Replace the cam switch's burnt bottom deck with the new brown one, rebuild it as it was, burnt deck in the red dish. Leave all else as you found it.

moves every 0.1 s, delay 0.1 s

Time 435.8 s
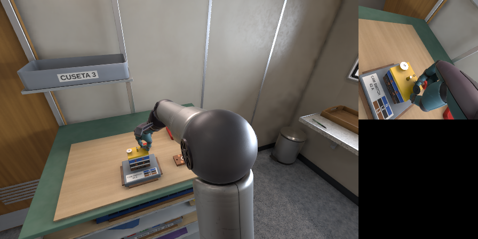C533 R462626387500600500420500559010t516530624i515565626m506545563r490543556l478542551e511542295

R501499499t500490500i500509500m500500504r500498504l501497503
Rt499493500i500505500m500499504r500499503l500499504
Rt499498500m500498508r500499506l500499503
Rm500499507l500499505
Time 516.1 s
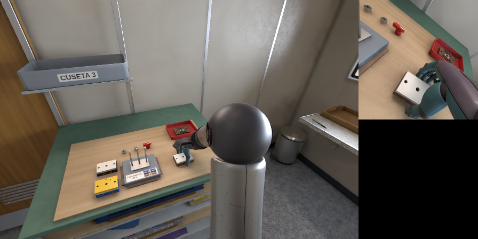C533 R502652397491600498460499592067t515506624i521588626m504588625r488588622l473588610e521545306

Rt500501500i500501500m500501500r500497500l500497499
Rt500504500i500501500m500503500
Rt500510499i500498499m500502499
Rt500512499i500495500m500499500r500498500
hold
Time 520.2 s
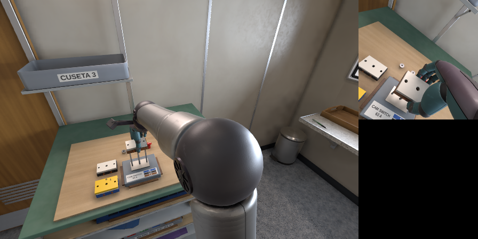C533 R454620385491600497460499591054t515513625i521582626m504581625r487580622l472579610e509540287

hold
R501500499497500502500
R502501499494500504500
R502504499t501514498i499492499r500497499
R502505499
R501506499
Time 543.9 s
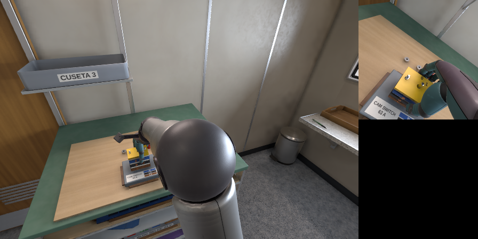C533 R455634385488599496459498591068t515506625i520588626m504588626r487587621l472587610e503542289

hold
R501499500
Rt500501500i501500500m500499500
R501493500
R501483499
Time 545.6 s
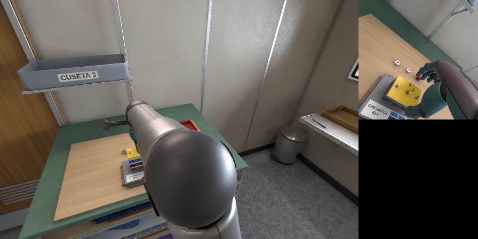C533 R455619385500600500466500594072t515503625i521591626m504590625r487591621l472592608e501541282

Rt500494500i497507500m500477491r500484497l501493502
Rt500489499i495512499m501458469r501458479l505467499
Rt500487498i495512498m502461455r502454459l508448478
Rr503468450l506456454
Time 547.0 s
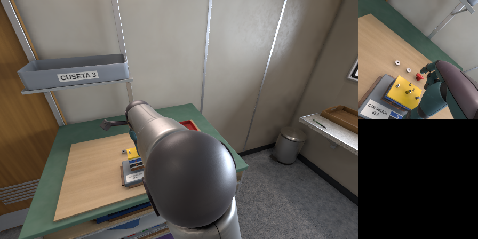C533 R455619386500600500466500594067t515491624i515602625m506544575r490540566l479539560e500541283

R479505556t500510500i500490500
R480518555t500511500i500490500e466531548
R483533548t500513500i500489500
R487549534t500511500i500489500
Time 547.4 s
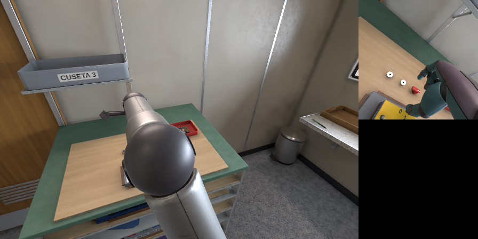C533 R448621403500600500466500594039t515509625i515583626m506544575r490540566l479539560e490549297

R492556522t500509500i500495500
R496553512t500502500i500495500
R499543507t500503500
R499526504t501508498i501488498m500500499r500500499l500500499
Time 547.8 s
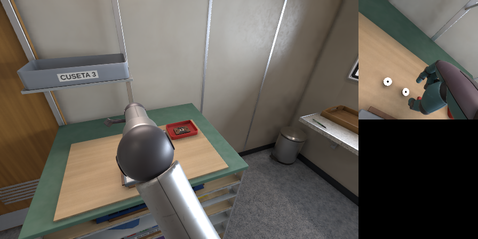C533 R444638413500600500466500594023t515521625i515574626m506544574r490540566l479539560e483558308

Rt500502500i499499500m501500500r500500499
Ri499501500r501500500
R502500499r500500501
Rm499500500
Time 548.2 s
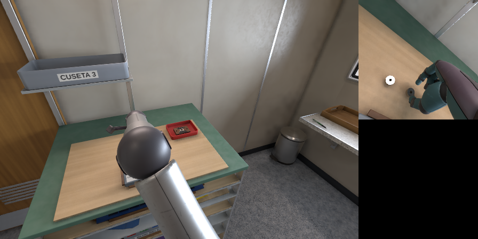C533 R444645414500600500466500594018t515524624i515569626m507544574r490540565l478539559e482560311

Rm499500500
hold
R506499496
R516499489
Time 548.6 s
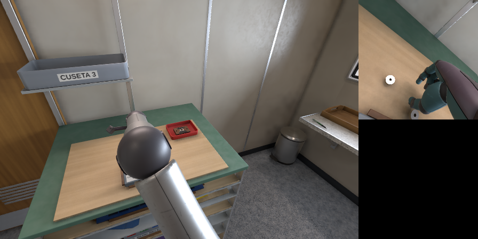C533 R444645414500600500466500594020t515523625i515571626m506544574r490540566l478539559e482560311

R525499484
R528499482
R522499485
R513499491
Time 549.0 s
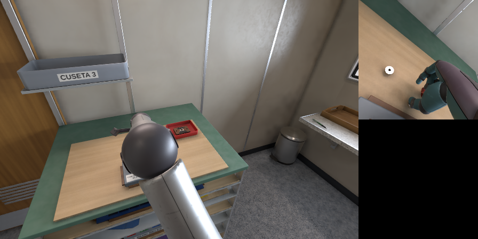C533 R450645410500600500466500594020t515523625i515571626m506544574r490540566l478539559e486556308

R506499496
hold
hold
R502499499500493500500
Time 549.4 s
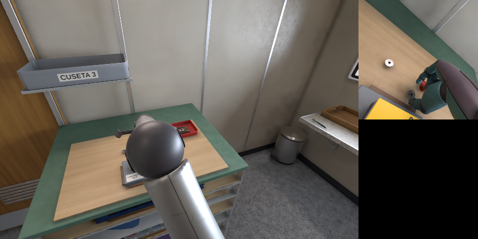C533 R453645407500600500466500594020t515523625i515571626m506544574r490540566l478539559e488554306

R502499499500485500500
R503499499500477500500
R502499499500472500500
R502499499500469500500
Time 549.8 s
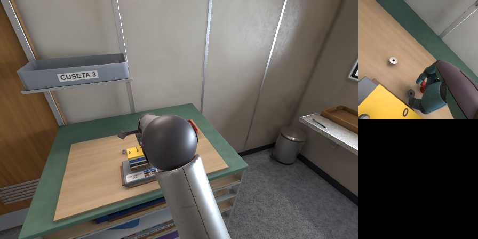C533 R453646407500600500450500587020t515523625i515571626m506544574r490540566l478539559e493553310

R502499499500467501500
R503499499500467501500e529508525
R503498499500467501500
R502498498500467500500
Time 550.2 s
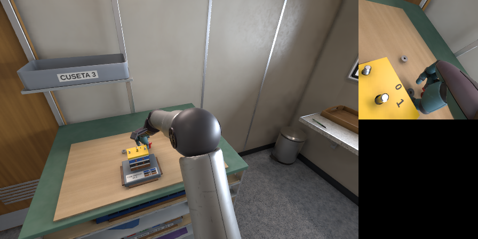C533 R454646407500600500421500562020t515523625i515571626m506544574r490540566l478539559e506554318

R502499498500467500500
R502499498500468500500
R502500499500469501500
R502500499500473501500
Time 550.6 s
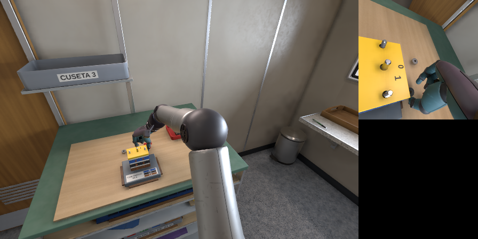C533 R454645407501600500404500528020t515523625i515571626m506544574r490540566l478539559e511559325

R502500499500479500500
R502499499500487500500
hold
hold
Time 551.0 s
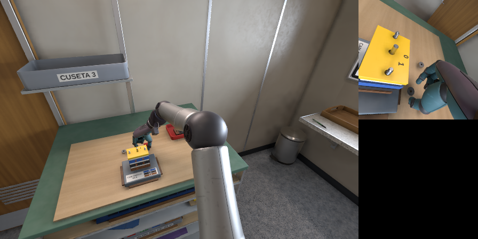C533 R454645407500600501400500504020t515523625i515571626m506544574r490540566l478539559e513564331

R500499499
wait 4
R500499499
hold
hold
R500507499
R500514499
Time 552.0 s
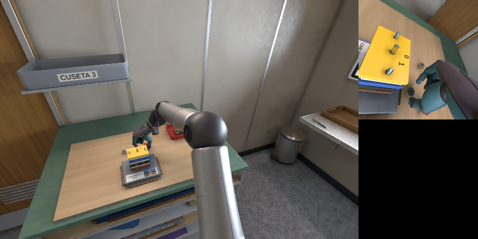C533 R454645406500600500400500504020t515523625i515571626m506544574r490540566l478539559e513564332

R500519499
R500516499
R500510499
hold
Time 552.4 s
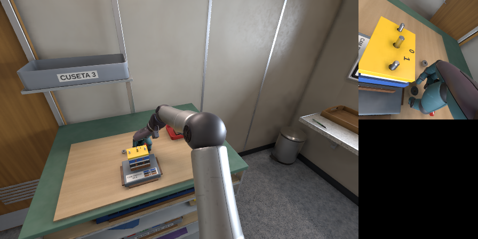C533 R454651406500600500400500504020t515523625i515571626m506544574r490540566l478539559e513566333

R501501499
hold
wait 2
Rt500512500i501488500
Rt500506499i500495499m500500499r500500499
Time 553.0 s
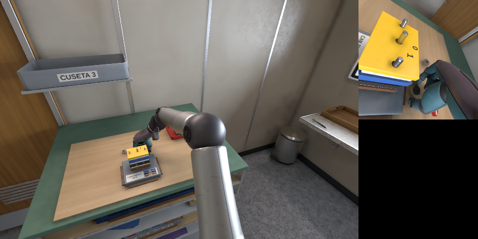C533 R454652406500600500400500504020t515523625i515571626m506544574r490540566l478539559e513566334

Rt500505499i500495499m501500500
Rt500502499i500498499m500500501
Rt501507499i501493499m500500499
Rt501511498i502488498m500500497r500500497l501500498
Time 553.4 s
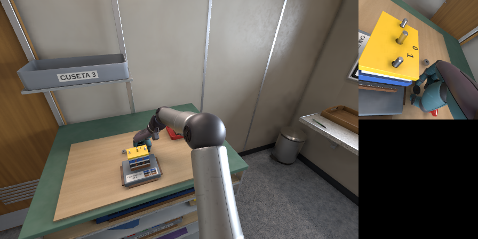C533 R454652406500600500400500504010t515529624i515564625m507544574r490540566l478539559e513566334

Rt501513496i502486496
Rm500500497r500500497l501501497
Rt501513496m500500497r500500497
Rm500500497l500500498
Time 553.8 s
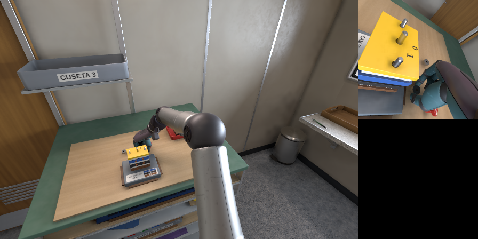C533 R454652406500600501400500504006t515531624i516562625m507544571r490540563l479540557e513566334

R501494499499502500500m500500497r500500497l500500498
R501486499499506500500
R501475499500512500500m500500497r500501497l500501498
R501466497500518500500
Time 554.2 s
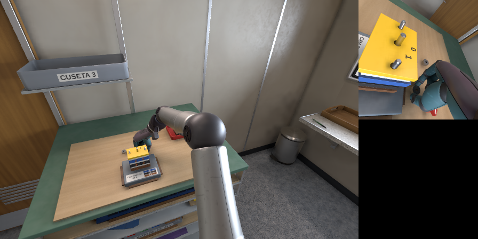C533 R454650406500600500400500508007t515531624i516561625m507544568r490540560l479540554e513564331

R501460496500524500500
R503460495500527500500m500500497r500501498l500501498
R503463494500529500500
R504466493501530500500
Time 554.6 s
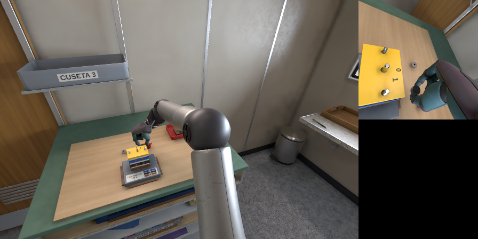C533 R454639406500600500405500531007t515531624i516561625m507544565r490541558l478541553e512557323

R503467492501531500500m500501499r499501499
R503468492500531500500
R504469490500530500500
R506473487500530500500
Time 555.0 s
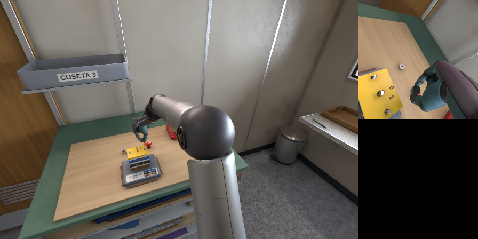C533 R455626403500600500424500566007t515531624i516561625m507545563r490542556l478542551e508548307

R509479479500530500500
R513489469500529500500
R515497463500526500500
R516503464500521500500
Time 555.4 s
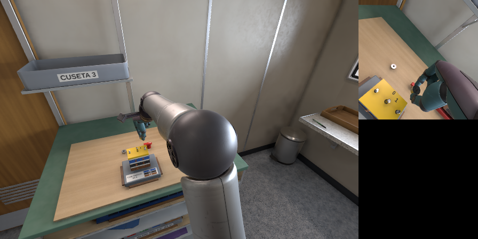C533 R458620396500600500451500587007t515531624i516561625m507545563r490542556l478542551e506542293

R512504473500514500500
R508503485
R504501494500503500500
hold
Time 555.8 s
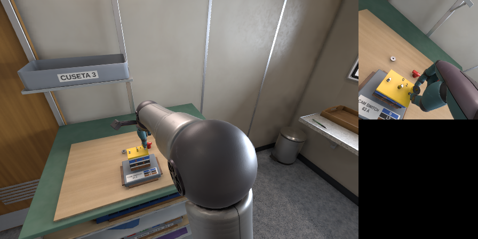C533 R461621388500600500465500594007t515531624i516561625m507545563r490542556l478542551e507540286

hold
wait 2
R500501499500500499500
R500502498500500498500
R500504498
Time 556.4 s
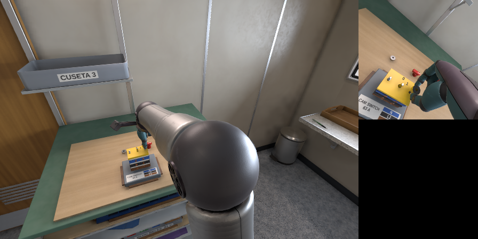C533 R461622387500600500466500594007t515531624i516561625m507545563r490542556l478542551e507540286

R501504499
R501505499500500499500
R501506499
R501506499
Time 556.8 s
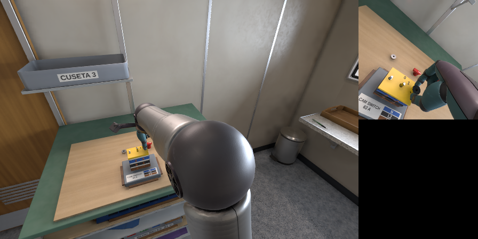C533 R461623387502600500466501594007t515531624i516561625m507545563r490542556l478542551e506541286

R501504499
R501502499
hold
hold
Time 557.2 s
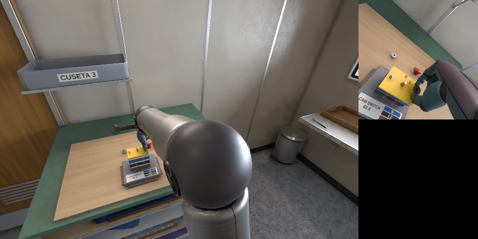C533 R461625387502600500466501594008t515530624i515563625m507545563r490542556l478542551e506541287

Rt501506498i501493498
Rt501500500i500499500
Rt500498500i500502500
Rt500496500i500504500
Rt500492500i500508500m500500502r500499502l500499501
Ri500508500m500497504r501497503l500500503
Ri500505500m500500506r500499506l500499504
Rm500500506
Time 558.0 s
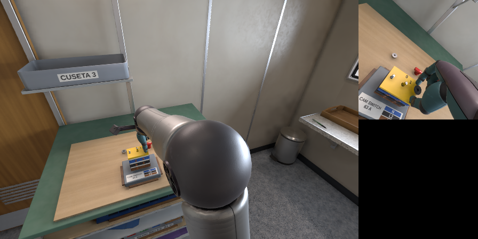C533 R461625387502600500466501594018t515524624i515570625m507544565r490541558l478541552e506541287

Rm499500506r500500503l501498505
Rm499500505r500500502l501498503
R501496499m500500504r500500502l501499503
R501489499r500500502
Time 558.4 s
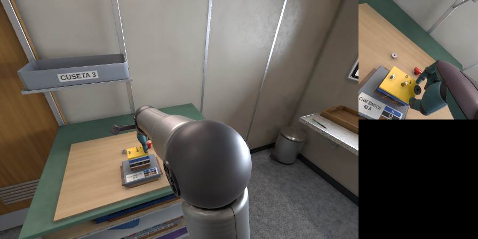C533 R461625387502600500466501594020t514522624i515571625m506543572r490540563l478539558e506541287

R497485503m500500501r500500502l500500502
R489486508500500501500r500500502l500500501
R477493516
R465499524500500501500
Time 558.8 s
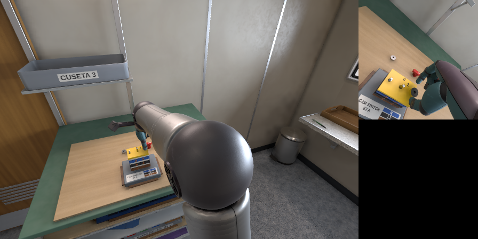C533 R460621388502600500466501594021t514522624i515572625m506544574r490540565l478539560e506541287

R457505529500500501500
R454511531e462522532
R456520529500500502500e463525531
R462531525
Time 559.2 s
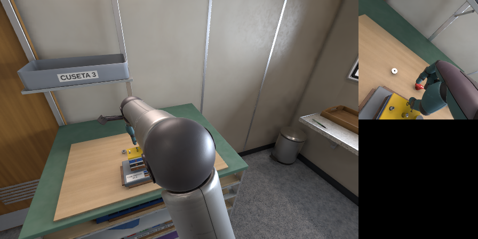C533 R445623398501600499466501594021t514522624i515572625m506544574r490540566l478539560e493548298

R468541521
R474546518
R479544515
R484537512
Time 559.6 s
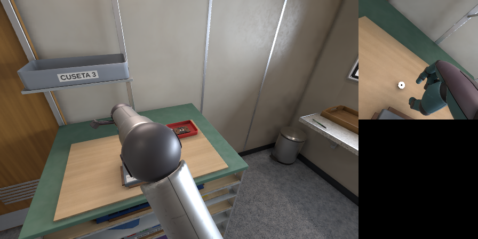C533 R434635405500600499466501594021t514522624i515572625m506544574r490540566l478539560e485555306

R489525507
R494513503
hold
R501500500
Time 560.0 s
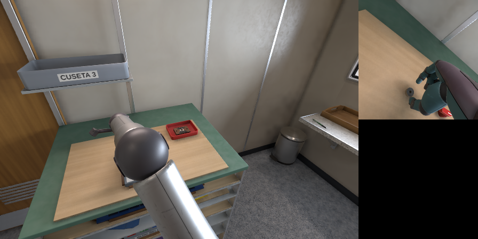C533 R430645408500600499466501594021t514522624i515572625m506544574r490540566l478539560e480561310

hold
hold
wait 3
R502498499
hold
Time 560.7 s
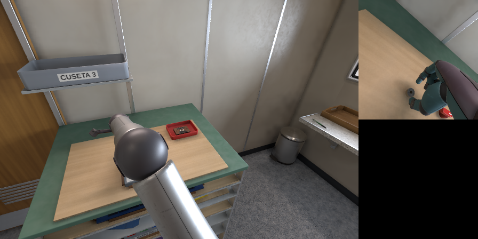C533 R429646409500600500466500594021t514522624i515572625m506544574r490540566l478539560e480561311

hold
hold
R502507499
R502514499
R502519498
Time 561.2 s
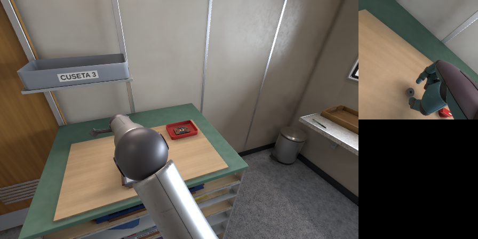C533 R430646409500600500466500594021t514522624i515572625m506544574r490540566l478539560e480561311

R501516499
R501510499
hold
hold
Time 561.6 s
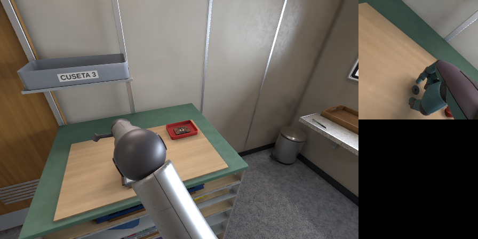C533 R430652408500600500466500594021t514522624i515572625m506544574r490540566l478539560e479563312

hold
Rt501505500i500495500
Rt500511500i500489500
Rt500511500i500489500
Rt500502500i500497499
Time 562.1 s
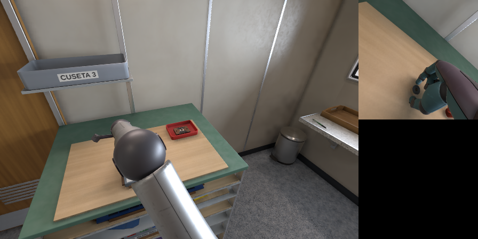C533 R430652408500600500466500594014t515526624i515567626m506543574r490540566l478539560e479563312

Rt501506499i501494498m500500498r500500498l501500498
Rt502510497i502489497m500500497r500500497
Rt501512496i501489497l501500497
Rt501512497i501489497m500500497r500500497
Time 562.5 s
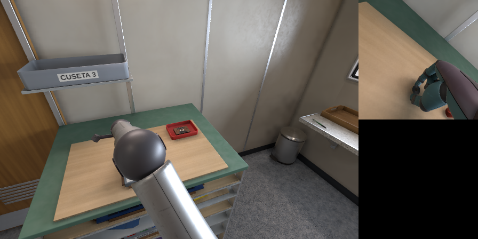C533 R430652408500600500466500594007t515531624i516562625m506544572r490540564l479539558e479563312

Ri502488496m500500497r500500497l501500497
Rt501512497m500500497
R501498499i502488496m500500497r500500497l500500498
R501491499m500500497l500500498
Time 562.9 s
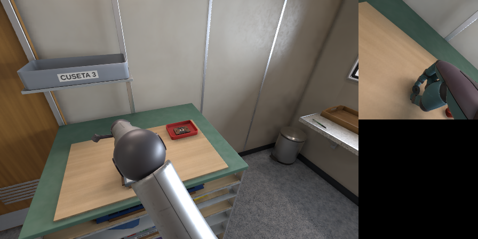C533 R430652408500600500466500594006t515531624i516562625m506544569r490540561l479539555e479563312

R502481499
R504465496m500500497r500501498l500501498
R507454491
R512445482
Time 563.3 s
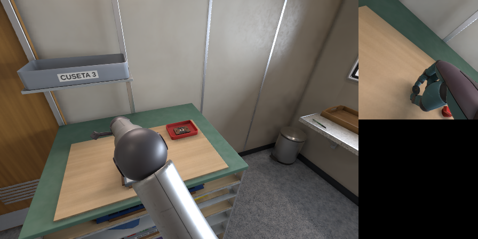C533 R430647408500600500466500594007t515531624i516562625m506544566r490540559l479539553e480561310

R517444474m500501498r500501499l500501499
R522445467
R525450463
R528466458r499501499l500501499
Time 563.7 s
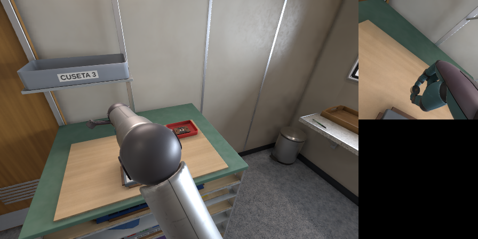C533 R435629401500600500466500594007t515531624i516562625m506545563r490541557l478541552e488552301

R530483455
R527498459
R522503467
R513504480
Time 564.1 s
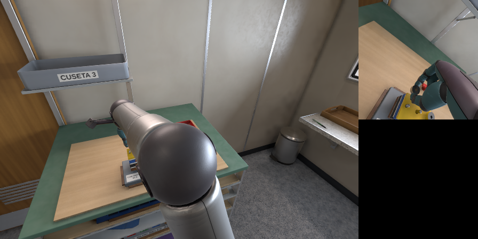C533 R444620385500600500466500594007t515531624i516562625m506545563r490542556l478542551e500542286

hold
hold
hold
hold
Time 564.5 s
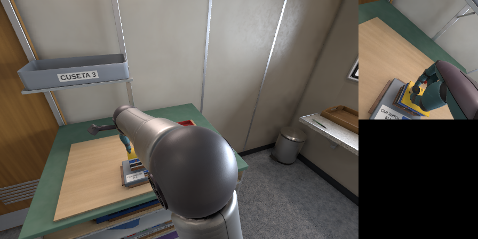C533 R446622382500600500466500594007t515531624i516562625m506545563r490542556l478542551e502541284

R502500500
R503501500
R503503500
R502505499
R501505499
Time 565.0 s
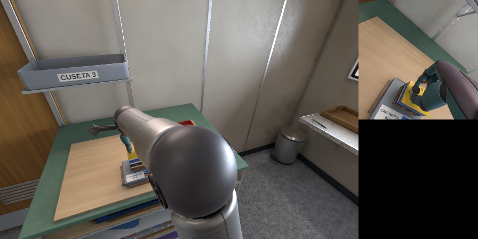C533 R447622382500600500466500594007t515531624i516562625m506545563r490542556l478542551e502541285

R501505499
R501505500
R502505500
hold
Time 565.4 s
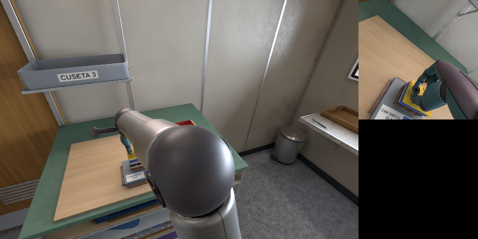C533 R447624382500600500466500594007t515531624i516562625m506545563r490542556l478542551e501542285

hold
R501500499
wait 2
Rt501510497i501492498r500501500
Rt500503499i500497499
Rt500499500i500501500r500499500
Rt500497500i500503500r500499500
Rt500495500i500505500
Rt500482500i500518500m500499505r500499504l501498504
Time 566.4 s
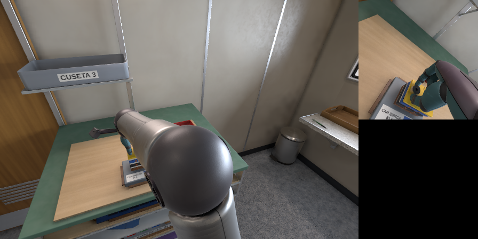C533 R447625382500600500466500594010t515530624i516564625m506545563r490542556l478542551e501542285

R502499499500500500500t500473500i500527500m500499506l500499503
Rt500476500i500524500m500500507r500499507l501498506
Rm500500506
Rm500500505r500500504l500500503
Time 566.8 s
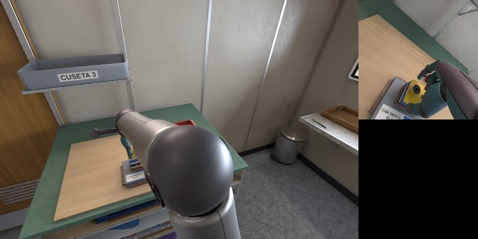C533 R447625382500600499466501594045t515506625i515589626m506544568r490540561l478540555e501542285

Rr500500502l500500502
Rm500500502r500500502l500500502
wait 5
R502499498
R502500496
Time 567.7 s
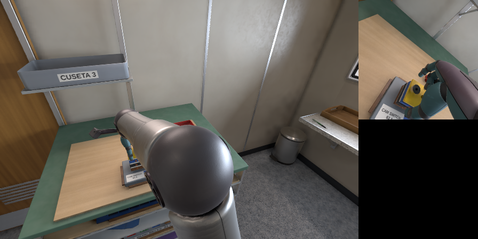C533 R447625382500600499466501594053t515500624i515593625m506544574r490540566l478539559e501542285

R503500494
R503500494
R503499494
R504500494
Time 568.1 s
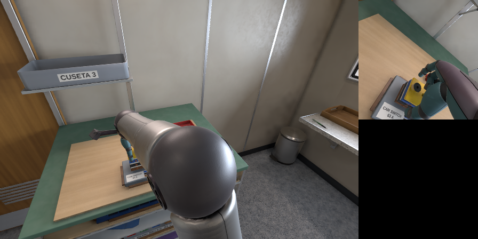C533 R447625380500600500466500594053t515500624i515593625m506544574r490540566l478539559e502541284

R504500493
R504501493
R503500493501500500500
R503500494
